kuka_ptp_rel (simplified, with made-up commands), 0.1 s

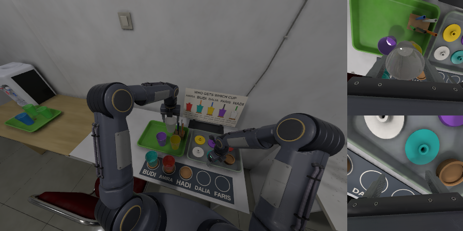R joints -9 47 -2 108 -35 33 -2, 436 -137 66, -1 0 -100, 66 -75 0, 87. L joints -12 36 -5 81 -19 67 25, 531 175 250, 0 0 -100, 15 -99 0, 75. Torso joints 526. Base. Camera 52 22 789, 69 19 -70, 27 -96 0

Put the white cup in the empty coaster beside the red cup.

R: PTP_REL {A1 2.84, A2 0.06, A3 0.26, A4 -2.46, A5 0.97, A6 1.46, A7 -2.19}
L: PTP_REL {A1 -1.55, A2 -1.08, A3 0.48, A4 4.48, A5 -0.68, A6 -2.66, A7 1.07}
L: GRIP(69.0)
